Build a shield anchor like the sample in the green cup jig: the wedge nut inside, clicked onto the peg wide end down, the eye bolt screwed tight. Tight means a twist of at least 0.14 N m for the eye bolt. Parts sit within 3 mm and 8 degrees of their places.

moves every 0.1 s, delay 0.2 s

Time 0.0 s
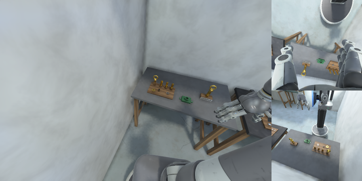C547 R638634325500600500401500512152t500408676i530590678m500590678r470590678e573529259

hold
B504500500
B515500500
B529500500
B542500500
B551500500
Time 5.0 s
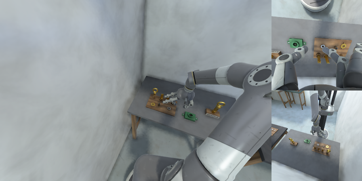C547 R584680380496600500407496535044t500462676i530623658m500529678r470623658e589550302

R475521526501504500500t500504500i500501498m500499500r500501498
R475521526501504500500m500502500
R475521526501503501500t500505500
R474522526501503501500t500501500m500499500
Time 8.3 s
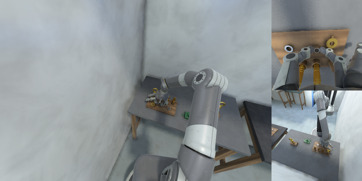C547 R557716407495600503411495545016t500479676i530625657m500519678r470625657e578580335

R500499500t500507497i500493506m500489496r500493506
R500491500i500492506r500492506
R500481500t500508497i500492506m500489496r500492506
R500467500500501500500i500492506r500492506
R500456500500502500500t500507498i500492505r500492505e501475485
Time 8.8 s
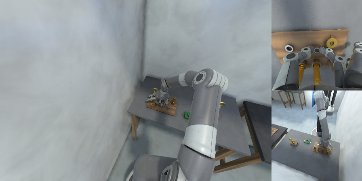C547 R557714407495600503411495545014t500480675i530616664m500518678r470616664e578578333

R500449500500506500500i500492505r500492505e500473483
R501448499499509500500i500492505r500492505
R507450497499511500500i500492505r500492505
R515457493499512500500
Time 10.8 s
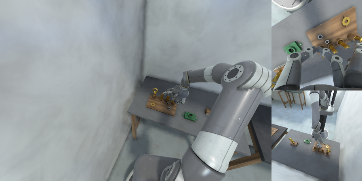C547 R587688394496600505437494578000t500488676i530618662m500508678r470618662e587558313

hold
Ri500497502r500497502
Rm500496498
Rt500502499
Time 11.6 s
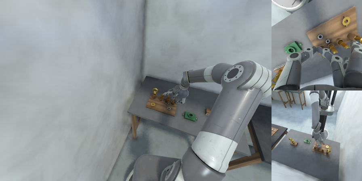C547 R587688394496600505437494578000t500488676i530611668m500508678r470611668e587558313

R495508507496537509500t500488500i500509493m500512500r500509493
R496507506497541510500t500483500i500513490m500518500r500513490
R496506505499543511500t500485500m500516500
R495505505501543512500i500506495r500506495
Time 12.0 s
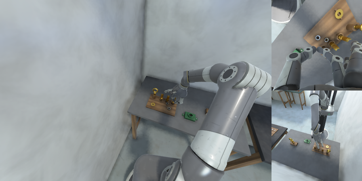C547 R585691397488599503478494597009t500482676i530616664m500514678r470616664e588562317

R496506504503543511500t500496500
R496505504505543510500
R495505504507543510500
R494506504509543509500
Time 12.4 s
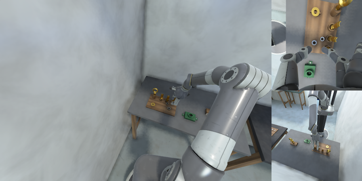C547 R582694400477596517545495589033t500471676i530625657m500527678r470625657e589561314

R494507504510544507500
R493507503510543505500
R493506503511542503500
R493506504511540501500
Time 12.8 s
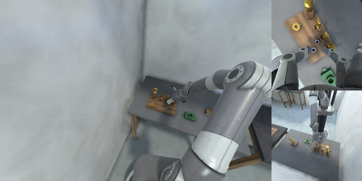C547 R580696402485590542591496541034t500471676i530625657m500527678r470625657e586556312

R493510505510536499500
R492515508509532498500
R494525508506520498500
R498534508
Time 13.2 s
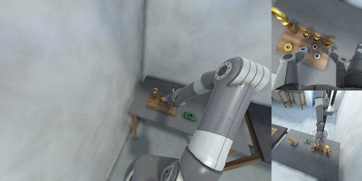C547 R578700405512582556598497483034t500471676i530625657m500527678r470625657e577558320

R501532506
R500523503
R499516500
R499512500
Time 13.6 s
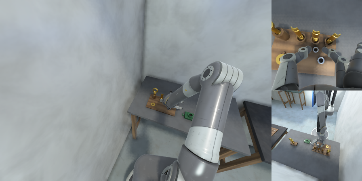C547 R577713408520580557596496471034t500471676i530625657m500527678r470625657e579570328

R500508500
hold
hold
Rt500502500m500498500
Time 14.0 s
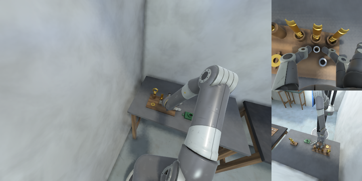C547 R577718408520580557596496471034t500471676i530625657m500527678r470625657e580573330

Rt500505500m500496500
Rm500496500
Rt500505500m500496500
Rt500505500m500496500
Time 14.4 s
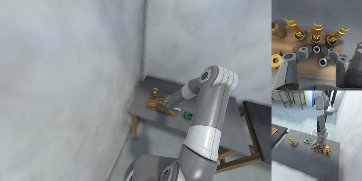C547 R577718408520580557596496472027t500474676i530625657m500524678r470625657e580573330

Rt500505500m500496500
Rt500505500m500496500
Rt500502500m500496500
Rt500502499i500499501m500497499r500499501
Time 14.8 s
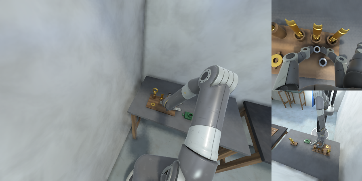C547 R577718408520580557596496472019t500479676i530625657m500521678r470625657e580573330

Rt500504498i500496504m500493497r500496503
R500499500t500507497i500493506m500489495r500493506
R501493499i500491507m500489496r500493506
R502485499t500508498i500490508r500492506
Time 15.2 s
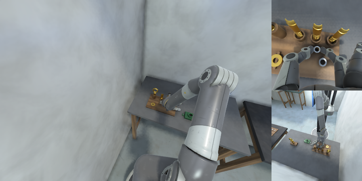C547 R577717408520580557596496472016t500479676i530621660m500519677r470621660e580573330

R510482493495496501500i500494505r500492506
R520484486489491502500i500497502r500492506
R522489485485487503500i500498501r500492505
R518495489484486503500t500507497i500498501r500492505
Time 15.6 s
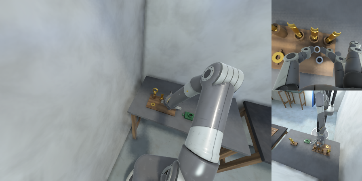C547 R580712406517583554597495476016t500480676i530610669m500519677r470613666e579568327

R514497493484485502500i500496502r500493504
R515497492482484500500i500495503r500493504e460502515
R517498489479482499500i500495503
R519499488477481497500i500495503r500496502
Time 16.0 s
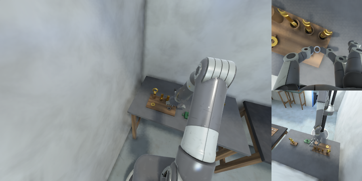C547 R588709400504595532600495502016t500480676i530605672m500519677r470603673e565562327

R519499489477481495500
R519499488478480493500i500498501r500498501
R519499487478480492500
R518500487478480490500r500498501
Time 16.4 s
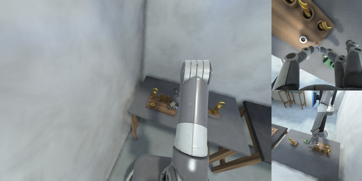C547 R596709394505600501594495533016t500480675i530601674m500519677r470599675e556569335

R516501488479480488500
R516501488480480487500
R516501487481479485500
R517501487482479484500
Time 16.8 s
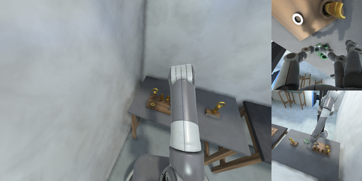C547 R605709388525594475579495561016t500480675i530600674m500519677r470597676e548580341

R516501486484480483500
R517501485485480481500
R519502483487480481500
R518505485491485486500
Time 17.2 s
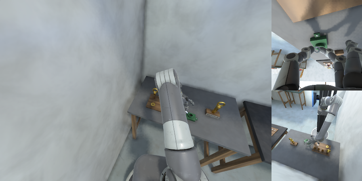C547 R613709381555576467556496583016t500480675i530600674m500519677r470597676e533589345

R515508487495492492500
R510507492498496496500
hold
hold
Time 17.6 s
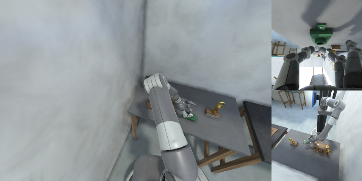C547 R619712376570565470542497591016t500480675i530600674m500519677r470597676e525596345

hold
R499503499499500498500
R498505499499500497500
R498505500499500498500
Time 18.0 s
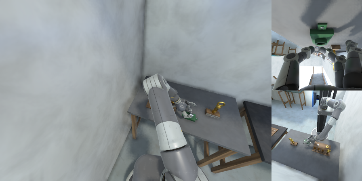C547 R619712376571564470542496591016t500480675i530600674m500519677r470597676e524597346

R499504499
R500503499
R500502500
R500501500
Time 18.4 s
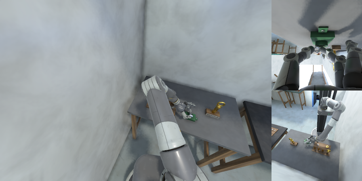C547 R619714376572562469542497591016t500480675i530600674m500519677r470597676e523600346

hold
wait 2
R500500500t500503499i500499500m500494498
Rt500501500i500499500m500499500
Rt500499500i500501500m500501500
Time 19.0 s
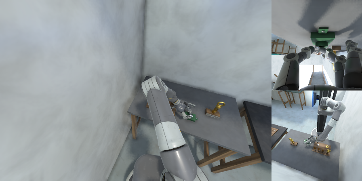C547 R619714376572562469542497591016t500480676i530600675m500519677r470597676e523600346

Rt500497500i500501500m500503500
Rt500496500m500503500
hold
Rt500497500i500508495r500509495
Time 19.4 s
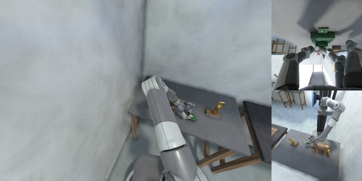C547 R619714376572562469542497591022t500477676i530601674m500522678r470597676e523600346

Ri500513492m500501500r500516490
Rt500498500i500514491r500520487
Ri500512491r500516489
Ri500508494r500512491
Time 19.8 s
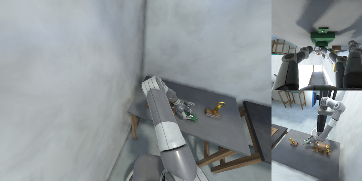C547 R619714376572562469542497591026t500474676i530612667m500524678r470611667e523600346

Ri500508493r500507494
Ri500507494
R500499500501500502500t500498500m500503500r500502498
R501498499502500504500
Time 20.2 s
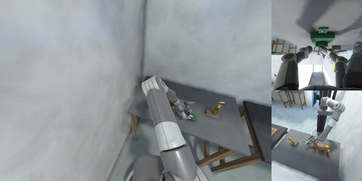C547 R619714376572562469542497591027t500474676i530622659m500524678r470623658e523600346

R502496499504500508500t500498500m500502500
R503497499507500513500
R504497498510500519500
R505497497512501524500e558449483
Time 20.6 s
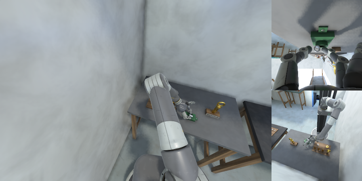C547 R620713375564572473542496591032t500472676i530625657m500526678r470624657e530591345

R506496497513501526500e562454479
R506496498513500525500e560463476
R505497498512500523500e560472474
R505498498512500522500e562479472
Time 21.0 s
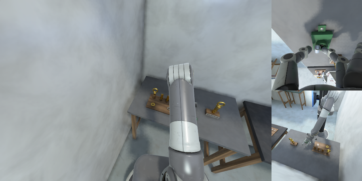C547 R621713375534593488544496590032t500471676i530625657m500526678r470624657e554572337

R505499498512501522500e562486471
R505499498511501522500e560493471
R505499498511500522500e557500471
R506501497513500524500e556508471
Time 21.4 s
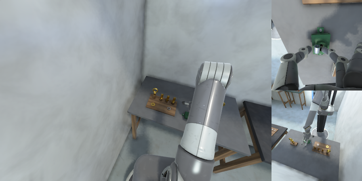C547 R622712374503600504546495589032t500471676i530625657m500526678r470624657e579566326

R506502497515501527500e557518473
R507502498515501529500e556528476
R507503498516500531500e559540473
R506504498518500532500e561552469
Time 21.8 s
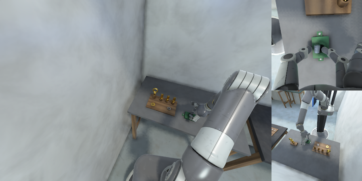C547 R624713374466592522547496588032t500471676i530625657m500526678r470624657e601573315

R506504497517501532500
R505504497516501530500
R504505498514501526500
R503505498512501522500
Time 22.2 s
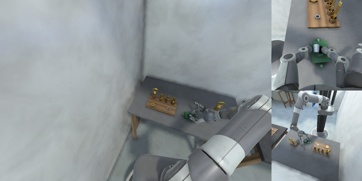C547 R625714373431560540549497587032t500471676i530625657m500526678r470624657e624597303

R502504499508501516500
R501503499505501510500
R500502500503500506500
R499501500
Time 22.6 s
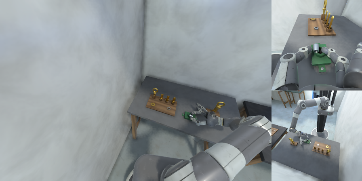C547 R626715373420537547550498587032t500471676i530625657m500526678r470624657e631616297

hold
hold
R500501500t500502500m500498500
R500502500t500505500m500495500
